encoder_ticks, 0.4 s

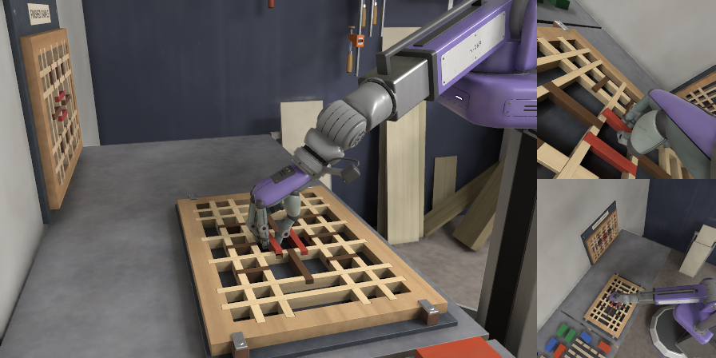R joints -44 72 87 -30 -39 43, 549 422 828, 7 -3 -100, 95 32 6, 6, tips 15 38 121, 22 59 122, 7 59 123, -8 29 64, -17 31 57. Torso joints 700. Base. Camera 519 1143 1202, 5 -94 -34, -100 -5 0
1543,2865,87,1708,1603,2535,6,15,38,121,22,59,122,7,59,123,-8,29,64,-17,31,57,700,0,0,2048

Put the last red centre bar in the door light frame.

1542,2854,91,1701,1610,2544,0,20,70,103,20,43,117,5,40,113,-8,29,63,-17,31,58,699,0,0,2048
